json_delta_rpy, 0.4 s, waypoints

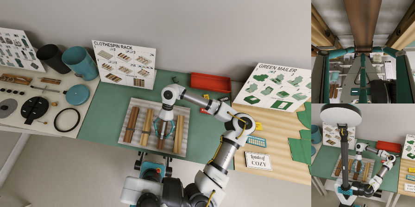R 347 -16 894, -71 0 -71, -37 -85 37, 33, tips 0 -33 200, 30 18 199, 0 0 197. Base. Camera 282 5 1634, 35 7 -93, 18 -98 0

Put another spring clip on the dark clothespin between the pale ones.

{"arm": {"position": {"x": 0.2, "y": -0.1, "z": -12.7}, "rotation": {"roll": 0.0, "pitch": -0.1, "yaw": 0.0}, "grip": 0.11, "thumb": {"thumb_x": 0.0, "thumb_y": 3.6, "thumb_z": -0.4}, "index": {"index_x": -2.9, "index_y": -4.0, "index_z": -1.0}, "middle": {"middle_x": -0.5, "middle_y": 0.2, "middle_z": 0.3}}, "base": {"forward": 0.0, "left": -0.5, "turn_left": 0.0}}
